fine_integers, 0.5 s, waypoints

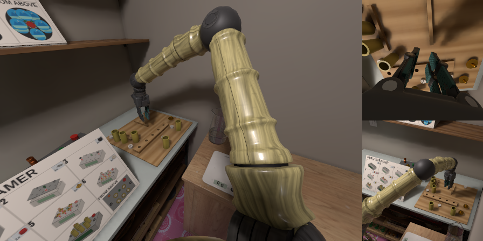R 833 -295 118, 0 1 -100, 0 -100 -1, 26. Base. Camera 121 -54 572, 66 -50 -56, -60 -80 0
83301,-29495,11807,-31334,-28,48,2598,0,0,0

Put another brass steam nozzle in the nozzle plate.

83515,-49185,8444,-31382,0,51,2599,-5,3,1
